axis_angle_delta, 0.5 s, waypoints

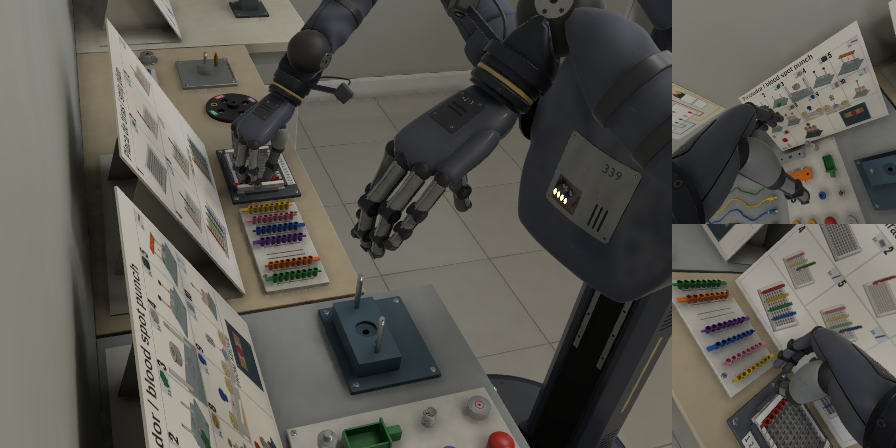R 433 -395 59, 5 1 -100, 96 28 5, 12, tips 15 33 124, 24 60 125, 6 61 126, -10 40 66, -22 39 59. L 495 84 335, 0 0 -100, -100 0 0, 96, tips 15 12 123, 21 -106 124, 4 -106 125, -13 -107 122, -28 -104 102. Camera 858 502 742, -43 -66 -61, -87 49 8

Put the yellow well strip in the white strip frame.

right position: 0.4 1.5 -0.1; rotation: 0.00 0.00 1.00 31.8; gripper: 1.3; thumb: 0.0 -0.1 0.0; index: 0.0 0.0 0.0; middle: 0.0 0.0 0.0; ring: 0.0 0.0 -0.1; little: 0.0 0.0 0.0
left position: -0.1 -0.2 0.1
